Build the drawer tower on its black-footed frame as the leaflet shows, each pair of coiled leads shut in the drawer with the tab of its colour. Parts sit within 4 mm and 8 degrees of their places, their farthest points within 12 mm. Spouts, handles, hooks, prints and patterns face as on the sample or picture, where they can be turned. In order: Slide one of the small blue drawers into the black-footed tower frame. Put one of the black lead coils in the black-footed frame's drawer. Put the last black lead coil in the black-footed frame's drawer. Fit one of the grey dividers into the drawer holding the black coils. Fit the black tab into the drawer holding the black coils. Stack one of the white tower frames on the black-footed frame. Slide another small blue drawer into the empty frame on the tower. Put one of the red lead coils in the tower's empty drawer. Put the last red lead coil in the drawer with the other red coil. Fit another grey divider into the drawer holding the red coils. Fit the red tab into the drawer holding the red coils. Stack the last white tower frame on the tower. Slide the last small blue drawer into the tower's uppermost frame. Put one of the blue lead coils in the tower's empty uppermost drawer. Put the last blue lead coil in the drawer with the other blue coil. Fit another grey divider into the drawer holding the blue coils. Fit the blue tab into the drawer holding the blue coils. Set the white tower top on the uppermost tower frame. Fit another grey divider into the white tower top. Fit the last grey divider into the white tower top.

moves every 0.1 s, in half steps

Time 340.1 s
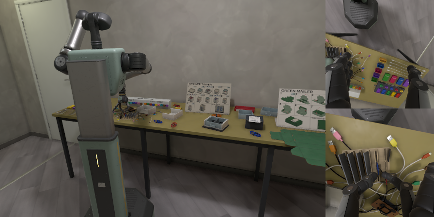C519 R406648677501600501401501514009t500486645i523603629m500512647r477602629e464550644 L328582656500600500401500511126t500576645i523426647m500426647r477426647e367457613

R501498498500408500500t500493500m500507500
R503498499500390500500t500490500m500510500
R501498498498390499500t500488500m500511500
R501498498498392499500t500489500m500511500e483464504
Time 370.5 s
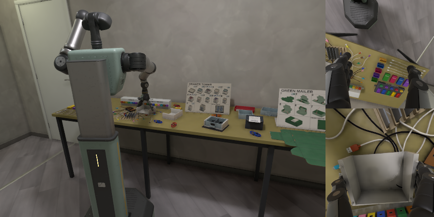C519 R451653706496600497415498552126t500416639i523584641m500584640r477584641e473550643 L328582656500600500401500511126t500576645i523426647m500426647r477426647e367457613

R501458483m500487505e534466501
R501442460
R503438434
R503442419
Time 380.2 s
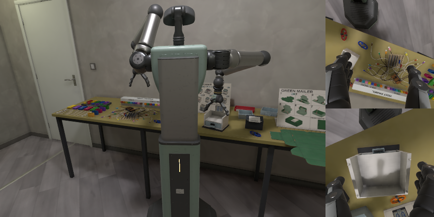C519 R597633604495600498421497562126t500410635i523588637m500589637r477589637e660534575 L450581636500600500401500511126t500576645i523426647m500426647r477426647e490457592

R479452472i500501499m500501500
R480470475
R487486484t500499500i500501500
hold
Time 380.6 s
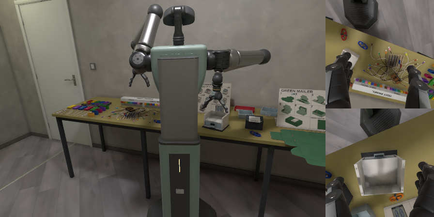C519 R594628600496600498422498562126t500409635i523590636m500590637r477589636e660532575 L450581635500600500401500511126t500576645i523426647m500426647r477426647e490457592

hold
hold
hold
R515496506500498500500t500503502i500497502m500497502r500499501
R534494518500496500500t500507504i500493504m500493504r500496503
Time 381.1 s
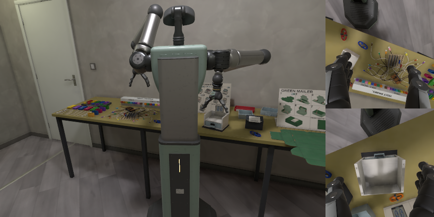C519 R595627601496600498421498561126t500409635i523589637m500589637r477589636e660532574 L450581636500600500401500511126t500576645i523426647m500426647r477426647e490457592

R560490533501494498500t500510506i500490506m500490506r500492505
R579490545501490498500t500511507i500489507m500489507r500490507e519486460
R589494552501490498500t500509506i500490506m500489506r500489507e515488463
R591500552501490498500t500509505i500491504m500491504r500490505e511496472
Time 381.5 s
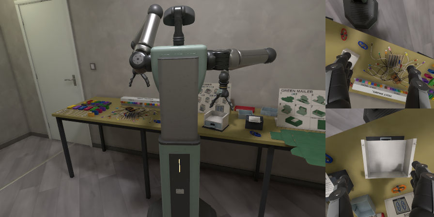C519 R611626610496600498417498556126t500419642i523578644m500578644r477580643e664530565 L450581635500600500401500511126t500576645i523426647m500426647r477426647e490458592

R592508551501490498500t500506503i500496503m500496503r500496503e507500483
R593516553503488497500t500502501i500497501m500497501r500497502e503500493
R589524552503486497500i500498501r500497501
R588528549502488496500t500501501
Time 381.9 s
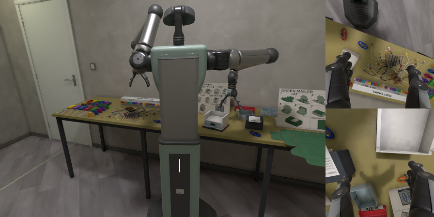C519 R631629621497600499413498549126t500424644i523573647m500572647r477574646e664530563 L450581636500600500401500511126t500576645i523426647m500426647r477426647e490458592

R588530549502488496500t500500501r500499500
R590530550503488497500t500505502i500497501m500497501r500498501
R588530549503490499500t500502500i500499500m500501500r500499500
R588530549501490498500t500502501m500499500
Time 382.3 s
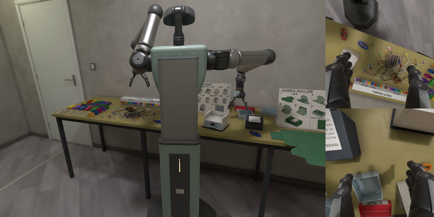C519 R651636633498600499409499541126t500426646i523571647m500571647r477572647e663532568 L450581636500600500401500511126t500576645i523426647m500426647r477426647e490458592

R586530548502488496500t500505502i500498501m500498501r500497501e478510554
R582526547503490497500t500500499i500501500m500501500r500501500e475508555
R563518537503492497500t500500499m500501500
R542512524502494496500i500501499
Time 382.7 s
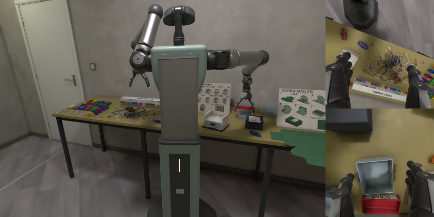C519 R668642643499600500406499534126t500428646i523571647m500571647r477571647e658534578 L450581636500600500401500511126t500576645i523426647m500426647r477426647e490457592

R522506509
hold
hold
R496496498
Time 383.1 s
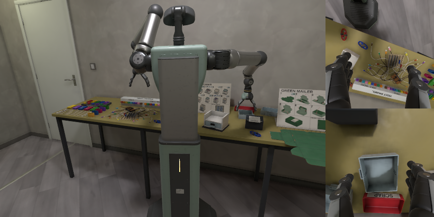C519 R671644644500600500406500533126t500427645i523571647m500571647r477572647e657535580 L450581635500600500401500511126t500576645i523426647m500426647r477426647e490457592

hold
hold
hold
hold
R503508510
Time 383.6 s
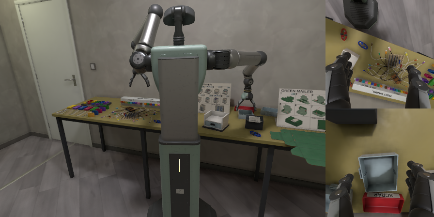C519 R671643644500600500406500533126t500427645i523571647m500571647r477572647e657535580 L450581636500600500401500511126t500576645i523426647m500426647r477426647e490457592

R509520521
R508534523
R504540517
R501536507503500499500
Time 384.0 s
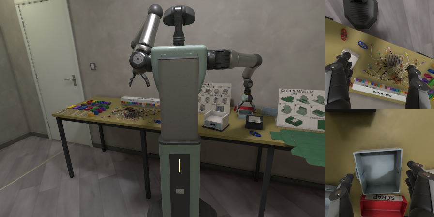C519 R673651649500600500406500533126t500427645i523571647m500571647r477572647e652540588 L450582636500600500401500511126t500576645i523426647m500426647r477426647e490457592

R500524500
R497510497
R497502497
R497498497
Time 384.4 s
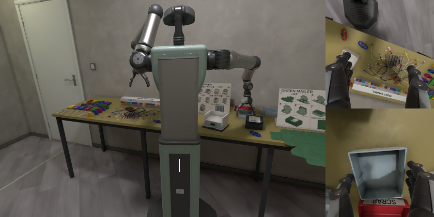C519 R673654649500600501406500534126t500427645i523571647m500571647r477572647e651543588 L450581635500600500401500511126t500576645i523426647m500426647r477426647e490457592

hold
hold
hold
hold
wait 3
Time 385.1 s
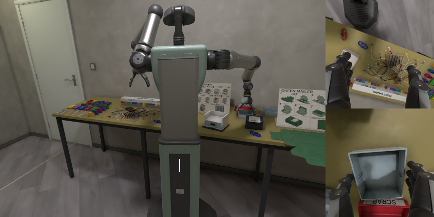C519 R673654649500600501406500533126t500427645i523571647m500571647r477572647e651542588 L450581635500600500401500511126t500576645i523426647m500426647r477426647e490457592

R498496499
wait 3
Rt500504500i500496500m500498500r500498500
Rt500507500i500493500m500494500r500494500
Rt500510500i500491500m500491500r500491500
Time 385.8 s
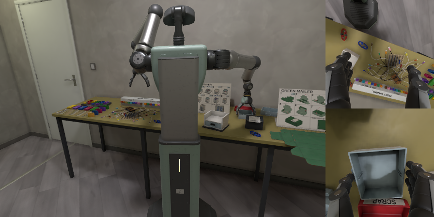C519 R673654649500600501406500533121t500430645i523567647m500569647r477569647e651542588 L450581635500600500401500511126t500576645i523426647m500426647r477426647e490457592

Rt500510500i500490500m500490500r500490500
Ri500496499m500496499r500492499
Rt500496500i500501500m500502499r500502499
R497496497t500500501i500499500m500501500r500502500
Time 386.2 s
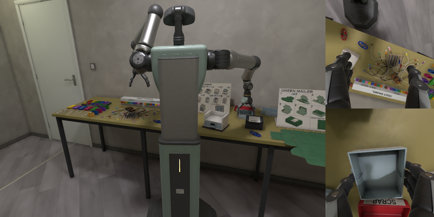C519 R673654649500600501406500533112t500433645i523563646m500563646r477563646e651542588 L450581636500600500401500511126t500576645i523426647m500426647r477426647e490457592

Rt500505502i500497501m500498501r500499501
Rt500511502i500492501m500493501r500493501
hold
R496488498i500492501
R496470498
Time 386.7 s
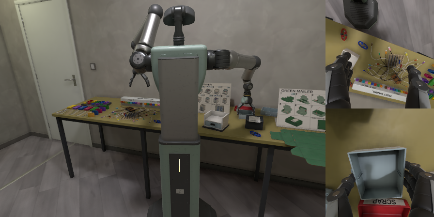C519 R673654649500600501406500533108t500435646i523561646m500561647r477561647e651542588 L450581636500600500401500511126t500576645i523426647m500426647r477426647e490457592

R493454497500506500500
R486446492500514500500r500496501
R475446488500520500500
R467448486500530500500
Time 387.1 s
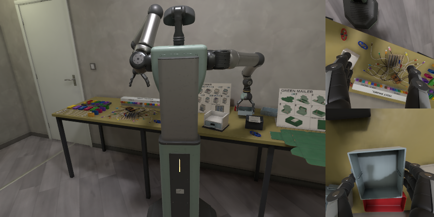C519 R671644648500600501409500542108t500435645i523560646m500561647r477561647e655536583 L450581636500600500401500511126t500576645i523426647m500426647r477426647e490457592

R460450486500536500500
R459454483500536500500
R459452483500536500500
R459452483499536502500e508480486 Le500504504
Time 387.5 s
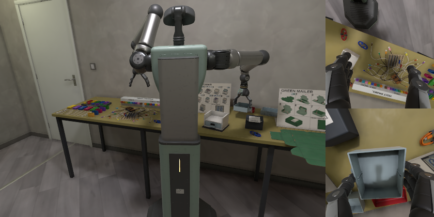C519 R662634645501600501424500565108t500435645i523560646m500561647r477561647e659533576 L450581636500600500401500511126t500576645i523426647m500426647r477426647e490457592

R459454485499534502500
R459460485500536500500
R458466481500536500500
R452472480500536500500
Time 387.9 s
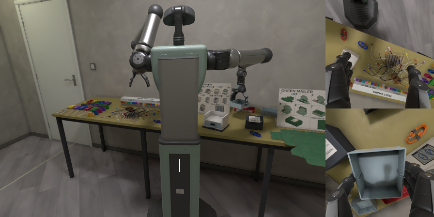C519 R654626642500600501444499583108t500435645i523560646m500561647r477561647e661530572 L450581636500600500401500511126t500576645i523426647m500426647r477426647e490458592

R448478479500536500500
R445484477499536502500e500490500 Le499500502
R442490478499536502500e499484502
R440494478500536500500
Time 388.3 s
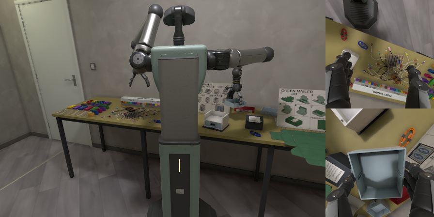C519 R642623637500600501468499595108t500435645i523560646m500561647r477561647e662528570 L450581635500600500401500511126t500576645i523426647m500426647r477426647e490457592

R441496476500536500500
R443494476499536502500
R443494476499536502500
R441494476500536500500
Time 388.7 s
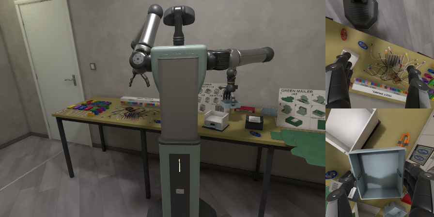C519 R630622633500600501495499600108t500435645i523560646m500561647r477561647e662528570 L450581636500600500401500511126t500576645i523426647m500426647r477426647e490457592

R441494476500536500500e492492514
R443492476500536500500e490482520
R445490477500534500500
R445492477500534500500
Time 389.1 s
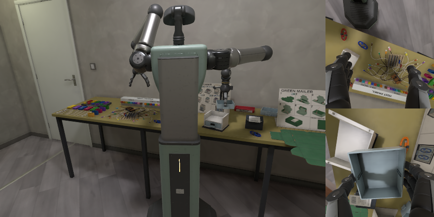C519 R618621628500600501521499598108t500435645i523560646m500561647r477561647e660526573 L450581636500600500401500511126t500576645i523426647m500426647r477426647e490457593

R452494480499530502500
R463492485499522502500
R479494489500512500500
hold
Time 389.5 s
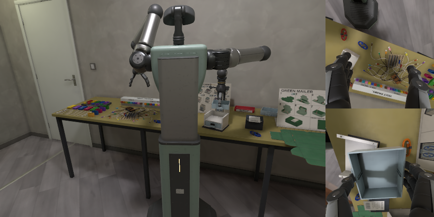C519 R610620625500600501537499593108t500435645i523560646m500561647r477561647e659527576 L450581636500600500401500511126t500576645i523426647m500426647r477426647e490457593

hold
R498496499500500500500
hold
hold
B499503498
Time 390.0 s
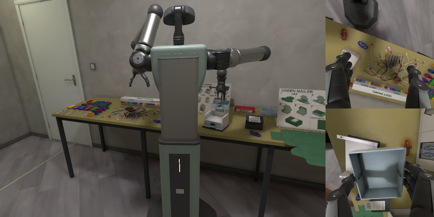C519 R610620625500600501538499593108t500435645i523560646m500561647r477561647e659527576 L450581636500600500401500511126t500576645i523426647m500426647r477426647e490457593

B496512491
B492525482
B488539473
B486548466
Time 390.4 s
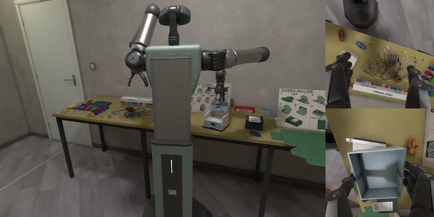C519 R604621617499600501543500590108t500435645i523560646m500561647r477561647e652526567 L445581637499600500401499517126t500576645i523426647m500426647r477426647e483457592

B484556461
B483559458
R500500500 B483558458
B485555460
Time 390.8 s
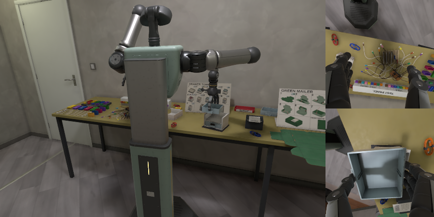C519 R587620602500600501554499584108t500435645i523560646m500561647r477561647e630527547 L432582642500600500404500529126t500576645i523426647m500426647r477426647e465457593

B487548465
B489539472
B491528480
B495515489
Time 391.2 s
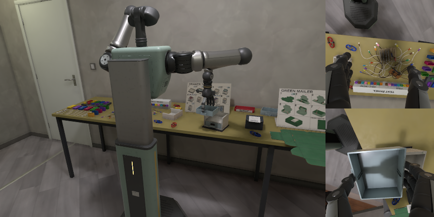C519 R577620594500600501560499580108t500435645i523560646m500561647r477561647e613527534 L425582646500600500407500537126t500576645i523426647m500426647r477426647e453457594

hold
hold
hold
hold
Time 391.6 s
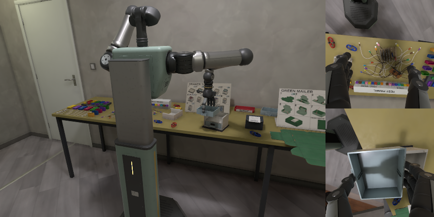C519 R578621594500600501561500580108t500435645i523560646m500561647r477561647e612527533 L427581646500600500407500537126t500576645i523426647m500426647r477426647e453457594

hold
hold
hold
hold
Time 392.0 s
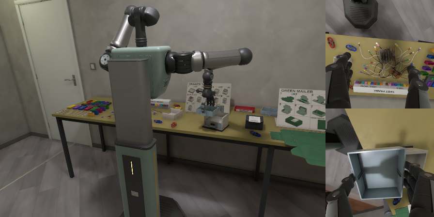C519 R577620594500600501561499580108t500435645i523560646m500561647r477561647e612527533 L425581646500600500407500537126t500576645i523426647m500426647r477426647e453457594

hold
hold
hold
hold
hold
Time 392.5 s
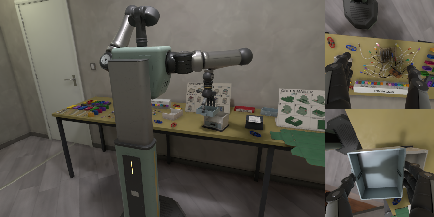C519 R578620594500600501561499580108t500435645i523560646m500561647r477561647e612527533 L426581646500600500407500537126t500576645i523426647m500426647r477426647e453457594

R510500506
R524506514
R537512522
R544514525498502499500
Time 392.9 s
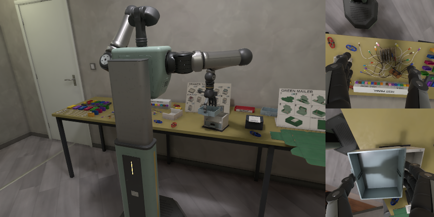C519 R583622597500600501561499580108t500435645i523560646m500561647r477561647e612527534 L426581646500600500407500537126t500576645i523426647m500426647r477426647e453457594

R548514526
R546514525501502498500
R537510520
R525508512
